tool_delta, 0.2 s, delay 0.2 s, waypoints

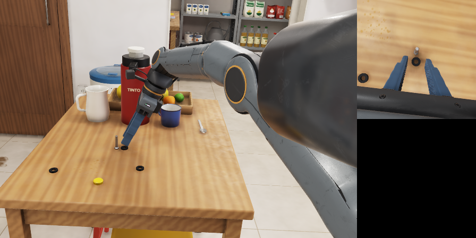R -138 461 954, -44 90 -2, -4 0 100, 40. Camera 1250, 2 38 93, 100 -6 0

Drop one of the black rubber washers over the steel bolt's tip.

R500500511500500500500
